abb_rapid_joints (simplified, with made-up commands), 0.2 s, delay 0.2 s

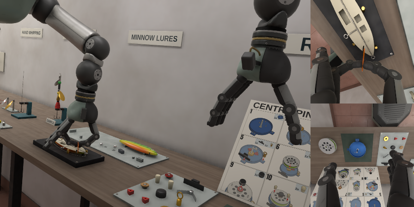R joints -16 107 3 122 -69 7 36, 374 -453 239, 0 0 -100, 0 100 0, 126, tips 0 -75 145, 23 74 147, 0 74 147, -23 74 147. L joints 79 16 -113 103 -69 -14 -43, 393 57 51, -4 4 -100, 78 -62 -6, 0, tips 0 10 128, 23 -89 140, 0 -6 130, -23 -89 140. Torso joints 819. Base. Camera -149 -572 324, 83 55 -13, 56 -82 13
T_ROB_R: MoveAbsJ [-16.4,107.1,3.2,122.3,-69.5,6.6,36.4], v10, fine, tool0;
T_ROB_R: g_MoveTo 126.1;
T_ROB_R: Set_thumb [0.0,-75.3,145.1];
T_ROB_R: Set_index [23.0,73.6,146.7];
T_ROB_R: Set_middle [0.0,73.6,146.7];
T_ROB_R: Set_ring [-23.0,73.6,146.7];
T_ROB_L: MoveAbsJ [78.9,16.0,-113.2,102.7,-68.9,-13.8,-42.5], v10, fine, tool0;
T_ROB_L: g_MoveTo 0.0;
T_ROB_L: Set_thumb [0.0,9.9,128.5];
T_ROB_L: Set_index [23.0,-89.2,139.9];
T_ROB_L: Set_middle [0.0,-5.5,130.4];
T_ROB_L: Set_ring [-23.0,-88.6,140.3];
Set_torso [818.7];
Set_base [0.0,0.0,0.0];

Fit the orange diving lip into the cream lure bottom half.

T_ROB_R: MoveAbsJ [-16.4,107.1,3.1,122.3,-69.5,6.5,36.5], v10, fine, tool0;
T_ROB_L: MoveAbsJ [78.2,16.1,-113.8,102.5,-68.3,-14.6,-43.4], v20, fine, tool0;
T_ROB_L: g_MoveTo 0.4;
T_ROB_L: Set_thumb [0.0,5.5,126.3];
T_ROB_L: Set_index [23.0,-89.4,139.9];
T_ROB_L: Set_middle [0.0,1.4,126.9];
T_ROB_L: Set_ring [-23.0,-88.8,140.5];
